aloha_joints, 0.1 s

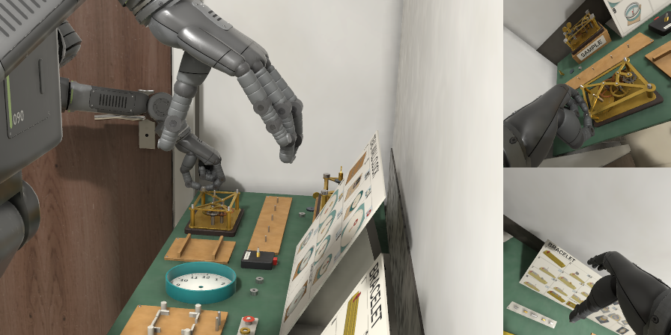R joints 77 69 -37 109 -104 100 -149, 428 -371 435, 0 0 -100, 100 0 0, 96, tips 15 -12 123, 21 106 124, 4 106 125, -13 107 122, -28 104 102. L joints -53 47 47 97 77 -46 -23, 217 609 53, -1 0 -100, -99 -13 1, 2, tips 17 -35 106, 18 -59 108, 7 -44 67, -9 -40 59, -21 -40 54. Torso joints 386. Base. Camera 540 -1077 621, -12 95 -28, 99 13 2
[-0.919, 0.825, 0.818, 1.698, 1.345, -0.801, -0.394, 0.02, 0.017, -0.035, 0.106, 0.018, -0.059, 0.108, 0.007, -0.044, 0.067, -0.009, -0.040, 0.059, -0.021, -0.040, 0.054, 1.340, 1.202, -0.647, 1.903, -1.811, 1.737, -2.596, 1.00, 0.015, -0.012, 0.123, 0.021, 0.106, 0.124, 0.004, 0.106, 0.125, -0.013, 0.107, 0.122, -0.028, 0.104, 0.102, 0.386, 0.000, 0.000, 0.000]

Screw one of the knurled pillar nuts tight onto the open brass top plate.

[-0.836, 0.865, 0.809, 1.548, 1.620, -0.961, -0.905, 0.00, 0.020, -0.054, 0.095, 0.022, -0.040, 0.095, 0.007, -0.044, 0.065, -0.009, -0.040, 0.058, -0.021, -0.040, 0.053, 1.339, 1.202, -0.648, 1.904, -1.812, 1.735, -2.595, 1.00, 0.015, -0.012, 0.123, 0.021, 0.106, 0.124, 0.004, 0.106, 0.125, -0.013, 0.107, 0.122, -0.028, 0.104, 0.102, 0.387, 0.000, 0.000, 0.000]
